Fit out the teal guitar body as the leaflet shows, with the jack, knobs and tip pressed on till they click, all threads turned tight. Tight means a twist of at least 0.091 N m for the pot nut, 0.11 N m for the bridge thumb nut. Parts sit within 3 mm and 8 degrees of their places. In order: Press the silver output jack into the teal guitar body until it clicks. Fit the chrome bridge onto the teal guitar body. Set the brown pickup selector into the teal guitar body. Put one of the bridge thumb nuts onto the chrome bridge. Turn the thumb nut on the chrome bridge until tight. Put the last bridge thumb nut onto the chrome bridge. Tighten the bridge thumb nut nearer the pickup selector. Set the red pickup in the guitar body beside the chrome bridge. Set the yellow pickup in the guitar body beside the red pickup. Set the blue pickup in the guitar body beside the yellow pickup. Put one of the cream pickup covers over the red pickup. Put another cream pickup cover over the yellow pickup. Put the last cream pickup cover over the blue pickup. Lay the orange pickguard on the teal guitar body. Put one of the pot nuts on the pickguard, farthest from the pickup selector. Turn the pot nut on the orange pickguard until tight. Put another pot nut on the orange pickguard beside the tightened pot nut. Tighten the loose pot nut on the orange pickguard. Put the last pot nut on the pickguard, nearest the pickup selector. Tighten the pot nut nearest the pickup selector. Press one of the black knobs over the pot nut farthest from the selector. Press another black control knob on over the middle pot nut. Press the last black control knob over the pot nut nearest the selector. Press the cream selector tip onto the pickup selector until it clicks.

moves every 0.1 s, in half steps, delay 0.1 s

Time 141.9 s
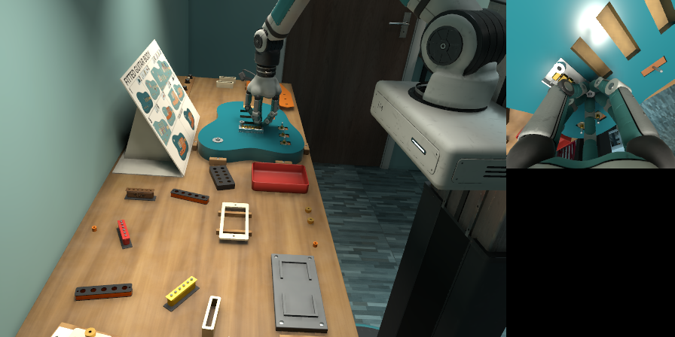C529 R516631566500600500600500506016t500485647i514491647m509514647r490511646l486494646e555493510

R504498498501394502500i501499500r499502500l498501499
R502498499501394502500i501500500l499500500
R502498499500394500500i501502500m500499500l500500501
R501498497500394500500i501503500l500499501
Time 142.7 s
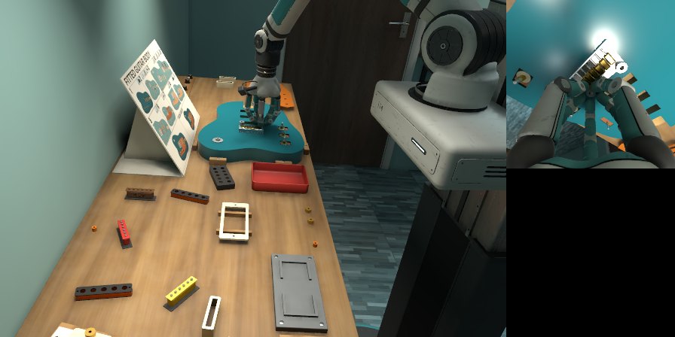C529 R516631566500600500505500600020t500482646i517494646m511515647r489514646l484494646e555492510

R501498497500394500500
R501498497500394500500
R502498499500394500500
R502498499500394500500
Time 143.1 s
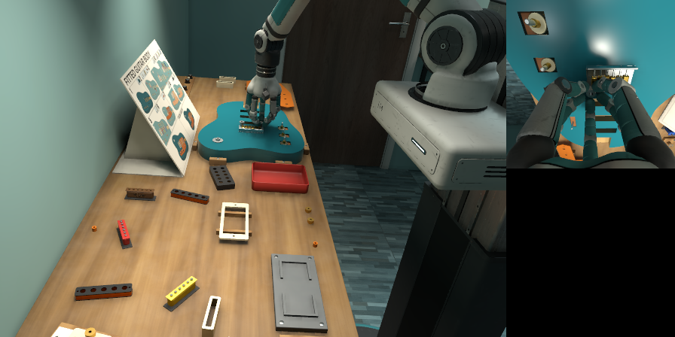C529 R516631566500600500433500574020t500483646i517494646m511515647r489514646l484494646e555492510

R502498499500394500500
R501498497500394500500
R501498497500394500500
R504498498500394500500
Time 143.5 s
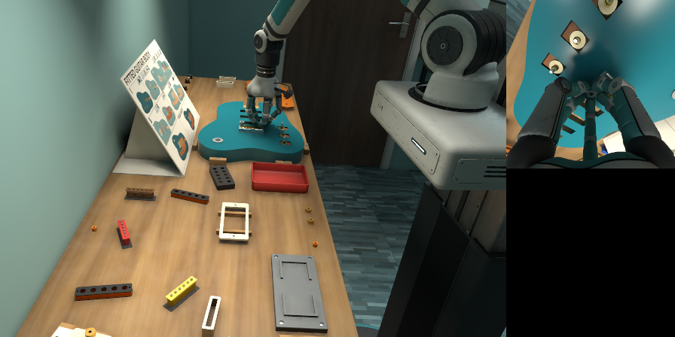C529 R516631566500600500400500496020t500483646i517494646m511515647r489514646l484494646e555493510

R504498498501394502500
R502498499501394502500
R502498499500394500500
R502498499500394500500
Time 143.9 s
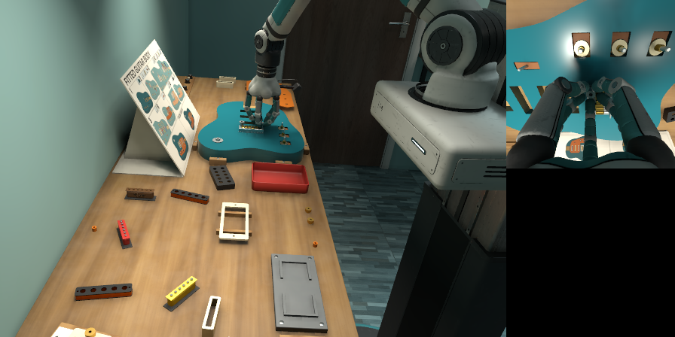C529 R516631566500600500425500434020t500483646i517494646m511515647r489514646l484494646e555492510

R501498497500394500500
R501498497500394500500
R501498497500394500500
R502498499501404502500
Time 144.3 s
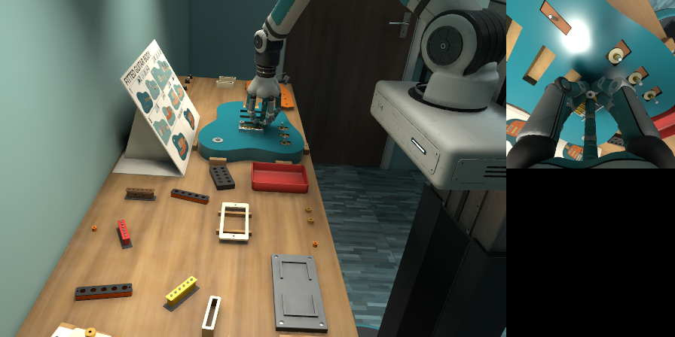C529 R516631566500600499503499400020t500483646i517494646m511515647r489514646l484494646e555493510

R504498498501442502500
hold
hold
R502498499500500500500m499499499r500501500
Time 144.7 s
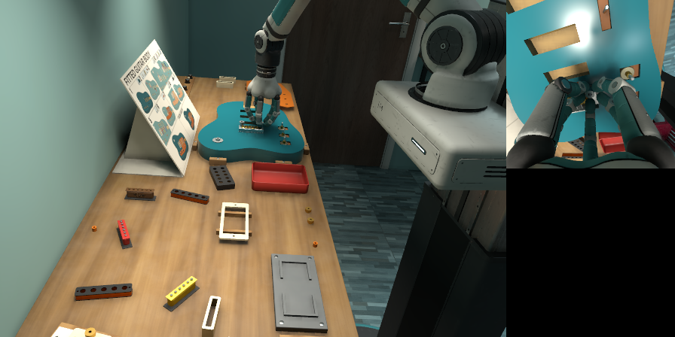C529 R516631566500600500538500407020t500483646i517494646m511515647r489514646l484494646e555493510

Rt500503500i497501500m497496499r502498500l503501500
Rt500504500i496502500m497495499r503497500l504502500
R499500498t500505500i496502500m497496500l504502500
Rt500505500i496502500m497496500r500501500l499500500
R502500499t500499500m500500499l499500500
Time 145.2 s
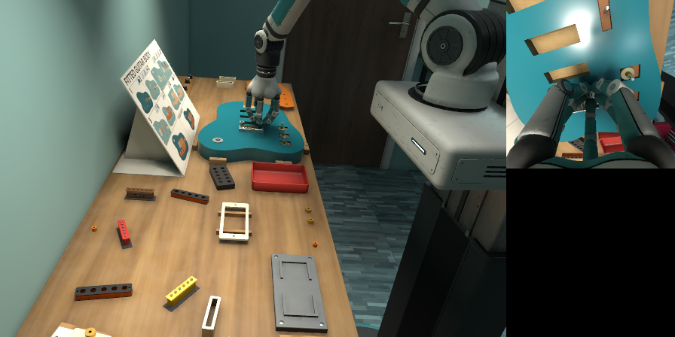C529 R516631566500600500538500407013t500486647i514496647m508512647r491513647l486496647e555493510

R504502498502508499500t500503498i495501497m497495496r503495497l506502497
R501502497502544499500t500504497i495501496m496494495r505493496l509503496
R501500497500582500500i496501497m496494497
R502498499500602500500m496496498r503495498l507501497
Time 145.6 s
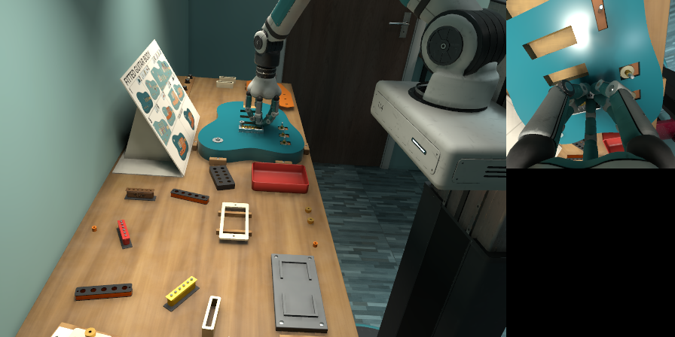C529 R516632566500600500517500402012t500487646i513495646m508510646r492512646l486496646e555493510

R502498499501606502500i495503497m495496497r502495498
R502498499501606502500
R502498499500606500500
R502500499500606500500
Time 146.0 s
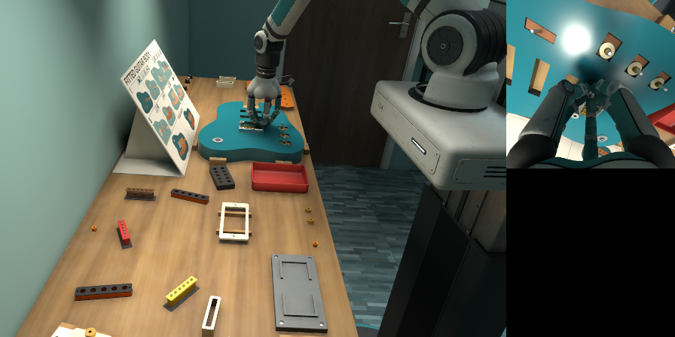C529 R516631566500600500452500412012t500487646i513496646m509510646r492512646l486496647e555493510

R502500499500606500500m491498496r502494497l507500496
R500498500500606500500
R500498500500606500500m494497497
R502498499501606502500
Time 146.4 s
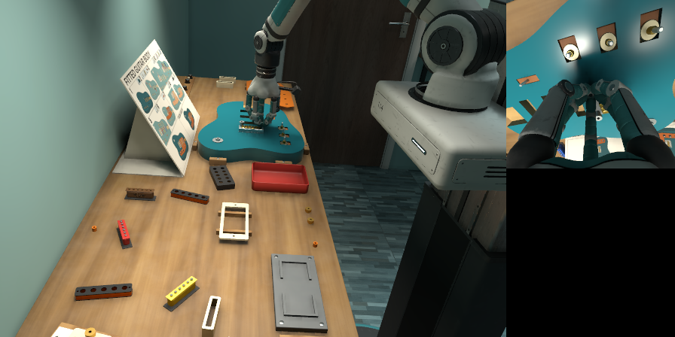C529 R516631566500600500404500471012t500487646i513496646m510509646r492512646l486496646e555493510

R502498499501606502500t500504498i494502497m496495497l507501497
R502498499500606500500
R500498500500606500500
R500498500500606500500i496506497r502495498l506500497
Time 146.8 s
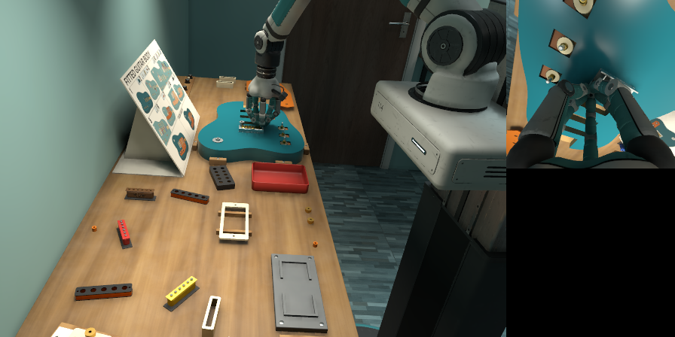C529 R516631566500600500412500547012t500487646i512493646m512508646r492512646l487496646e555493510

R502498499500606500500m494495497
R502498499500606500500r502496498
R503498501503608501500m495495497
R503498501503608501500
